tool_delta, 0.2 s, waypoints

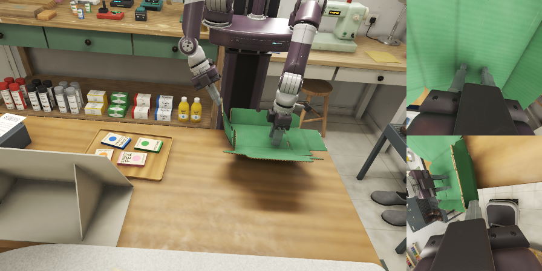R 94 547 893, 53 80 -27, -83 55 1, 0. L 307 638 809, 0 100 0, 2 0 100, 36. Base. Camera 1473, 4 62 78, 100 -7 0

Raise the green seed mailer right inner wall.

R506481484500499500500 L499501511500500499499 B500500500
